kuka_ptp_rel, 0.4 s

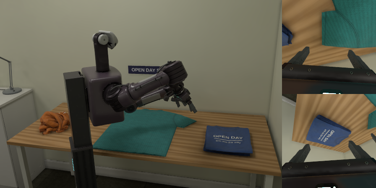R joints 120 29 -110 113 -71 -9 173, 536 -85 284, 53 0 -85, 0 100 0, 110. L joints 35 6 -10 76 8 -90 21, 676 245 135, 34 15 -93, -38 92 1, 110. Torso joints 721. Base. Camera -227 -1483 938, 30 89 -33, 94 -33 -5

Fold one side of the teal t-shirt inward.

R: PTP_REL {A1 -1.84, A2 1.65, A3 -0.40, A4 2.19, A5 1.99, A6 1.18, A7 -5.76}
R: GRIP(99.0)
L: PTP_REL {A1 0.31, A2 -0.49, A3 0.58, A4 -2.26, A5 0.05, A6 1.66, A7 0.10}
L: GRIP(96.0)
